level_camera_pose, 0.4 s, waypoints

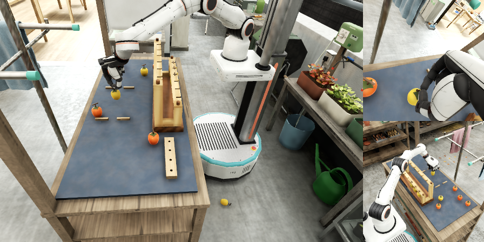R -299 570 911, 1 100 0, -69 0 72, 0, tips 25 56 155, 27 76 157, 9 63 90, -14 60 80, -31 59 73. Base. Camera 1484, 4 64 76, 100 -6 0
R425642478501600500431500572000t500500500i500500500m500500500r500500500l500500500 B500500500

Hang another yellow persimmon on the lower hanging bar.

R434628476501600500420501559000t501506497i501495497m500501499r500501499l501500500
